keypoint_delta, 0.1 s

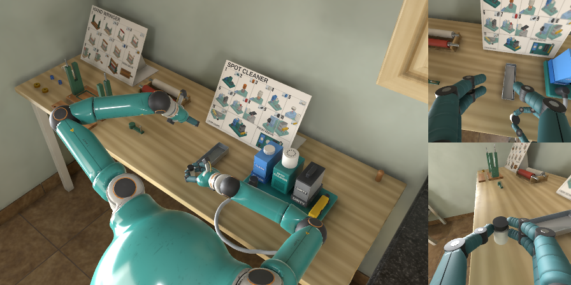R -84 1132 1037, -60 40 69, 77 5 64, 20, tips 0 -17 145, 12 20 146, -12 20 146. L -93 975 1142, 34 78 53, 84 1 -55, 46, tips 0 32 145, 12 -31 147, -12 -31 146. Base. Camera 1219, 0 69 72, 100 0 0

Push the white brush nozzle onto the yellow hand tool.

R536472479531519517512521492t500533481i500473488m500473488 L500500500497500503504500498t500500500i500499500m500500500 B500500500
